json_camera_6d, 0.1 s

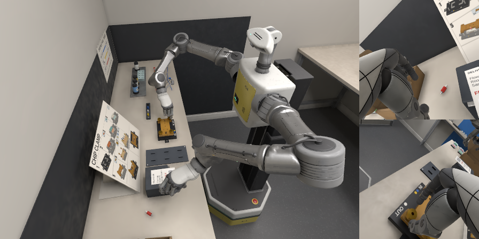R -66 -29 1245, 2 74 67, 37 62 -69, 21, tips 14 25 134, 17 76 136, 7 47 80, -11 44 72. L -33 287 798, -27 81 52, 84 -7 54, 34, tips 14 -16 125, 16 -86 127, 7 -47 80, -11 -43 71. Base. Camera 891, -2 -74 -67
{"right": {"position": [-0.066, -0.029, 1.245], "rotation": [0.927, -0.266, 0.263, 0.374, 0.618, -0.692], "gripper": 0.021, "thumb": [0.014, 0.025, 0.134], "index": [0.017, 0.076, 0.136], "middle": [0.007, 0.047, 0.080], "ring": [-0.011, 0.044, 0.072]}, "left": {"position": [-0.033, 0.287, 0.798], "rotation": [-0.473, -0.587, 0.658, 0.837, -0.067, 0.542], "gripper": 0.034, "thumb": [0.014, -0.016, 0.125], "index": [0.016, -0.086, 0.127], "middle": [0.007, -0.047, 0.080], "ring": [-0.011, -0.043, 0.071]}, "base": [0.000, 0.000, 0.000]}

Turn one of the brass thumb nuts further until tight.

{"right": {"position": [-0.067, -0.030, 1.243], "rotation": [0.927, -0.267, 0.262, 0.374, 0.618, -0.692], "gripper": 0.021, "thumb": [0.014, 0.025, 0.134], "index": [0.017, 0.076, 0.135], "middle": [0.007, 0.047, 0.081], "ring": [-0.011, 0.044, 0.072]}, "left": {"position": [-0.034, 0.286, 0.798], "rotation": [-0.472, -0.587, 0.658, 0.838, -0.068, 0.541], "gripper": 0.034, "thumb": [0.013, -0.015, 0.125], "index": [0.016, -0.085, 0.126], "middle": [0.007, -0.047, 0.080], "ring": [-0.011, -0.043, 0.070]}, "base": [0.000, 0.000, 0.000]}
